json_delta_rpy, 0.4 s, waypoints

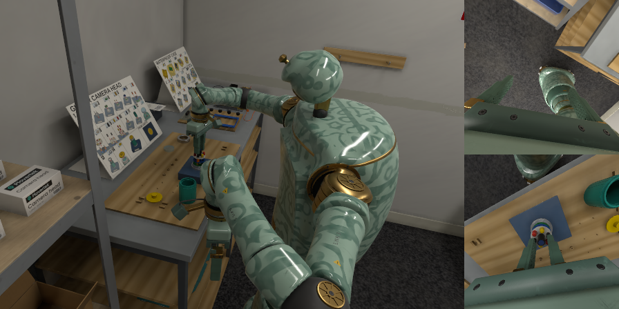R 417 -281 981, -1 -1 -100, 46 89 -1, 23. L 341 271 1022, 0 0 -100, -1 -100 0, 110. Base. Camera 359 801 1586, -5 -87 -50, -100 2 8

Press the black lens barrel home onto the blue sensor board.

{"right": {"position": {"x": -0.4, "y": -0.4, "z": 14.0}, "rotation": {"roll": 0.0, "pitch": -0.1, "yaw": -0.7}}, "left": {"position": {"x": 0.0, "y": -0.1, "z": -0.6}, "rotation": {"roll": 0.1, "pitch": 0.3, "yaw": 0.5}}, "base": {"forward": 0.3, "left": -0.1, "turn_left": 0.0}}
